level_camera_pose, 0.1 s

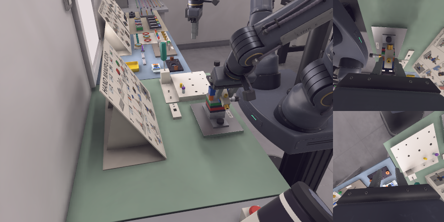R 116 346 1132, 0 100 0, -27 0 -96, 38. L 164 391 661, -6 86 51, -99 0 -12, 30. Base. Camera 1323, -2 56 83, 100 4 0
R529587533500600500473500404038 L541598415494586551401500488030 B500500500

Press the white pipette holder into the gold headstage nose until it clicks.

L541598415494586551401500488036
